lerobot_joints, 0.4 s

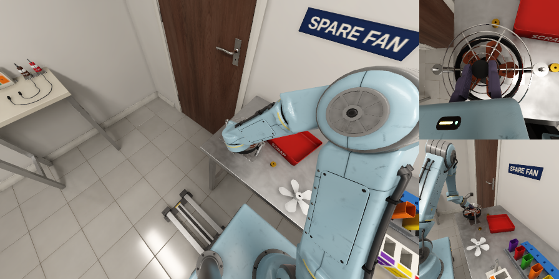R joints -40 32 26 124 -119 58 -54, 406 379 129, 74 12 -66, 15 -99 0, 30. Torso joints 485. Camera -7 232 661, 42 38 -83, 67 -74 0
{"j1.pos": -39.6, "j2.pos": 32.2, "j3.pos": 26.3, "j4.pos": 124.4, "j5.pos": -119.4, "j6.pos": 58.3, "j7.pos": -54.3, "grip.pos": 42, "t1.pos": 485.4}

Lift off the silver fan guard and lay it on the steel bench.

{"j1.pos": -39.2, "j2.pos": 30.2, "j3.pos": 26.7, "j4.pos": 123.9, "j5.pos": -116.6, "j6.pos": 57.3, "j7.pos": -56.9, "grip.pos": 2, "t1.pos": 485.5}
